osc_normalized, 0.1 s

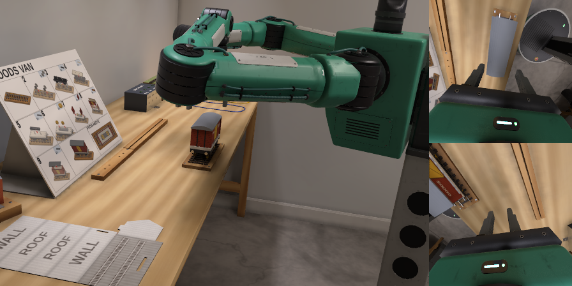R 606 92 111, 0 0 -100, 100 0 0, 30. L 448 218 173, 0 -1 -100, -95 -31 0, 72. Base. Camera -123 1309 463, 42 -85 -32, -88 -47 8

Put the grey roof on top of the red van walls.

[0.000, 0.000, 0.000, 0.000, 0.000, 0.000, 0.46, -0.040, 0.061, 0.053, 0.000, 0.000, 0.000, -0.31, 0.000, 0.000, 0.000]
